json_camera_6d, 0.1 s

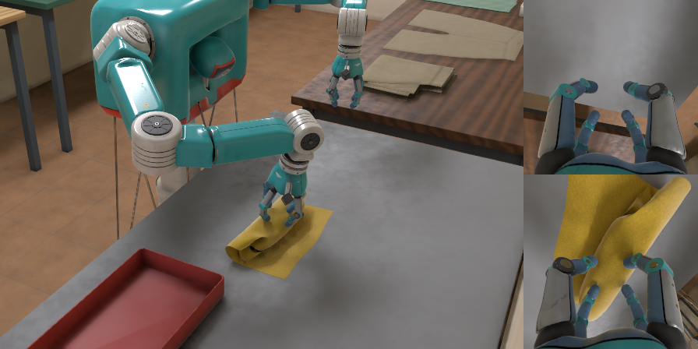R 37 82 1422, -21 79 58, -61 -57 54, 52, tips 0 -33 123, 32 0 122, 0 32 123, -33 0 124. L 223 -201 1758, -2 86 51, -83 27 -50, 52, tips 0 32 123, 33 0 123, 0 -33 123, -32 0 123. Base. Camera 849, 2 -86 -50
{"right": {"position": [0.037, 0.082, 1.422], "rotation": [-0.759, 0.240, -0.605, -0.614, -0.571, 0.545], "gripper": 0.052, "thumb": [0.000, -0.033, 0.123], "index": [0.032, 0.000, 0.122], "middle": [0.000, 0.032, 0.123], "ring": [-0.033, 0.000, 0.124]}, "left": {"position": [0.223, -0.201, 1.758], "rotation": [0.564, 0.432, -0.704, -0.825, 0.269, -0.496], "gripper": 0.052, "thumb": [0.000, 0.032, 0.123], "index": [0.033, 0.000, 0.123], "middle": [0.000, -0.033, 0.123], "ring": [-0.032, 0.000, 0.123]}, "base": [0.000, 0.000, 0.000]}

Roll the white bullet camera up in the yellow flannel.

{"right": {"position": [0.057, 0.096, 1.415], "rotation": [-0.758, 0.244, -0.605, -0.617, -0.570, 0.543], "gripper": 0.053, "thumb": [0.000, -0.033, 0.123], "index": [0.033, 0.000, 0.123], "middle": [0.000, 0.032, 0.123], "ring": [-0.033, 0.000, 0.123]}, "left": {"position": [0.223, -0.200, 1.758], "rotation": [0.564, 0.432, -0.704, -0.825, 0.269, -0.496], "gripper": 0.052, "thumb": [0.000, 0.033, 0.123], "index": [0.033, 0.000, 0.123], "middle": [0.000, -0.032, 0.123], "ring": [-0.032, 0.000, 0.123]}, "base": [0.000, 0.000, 0.000]}
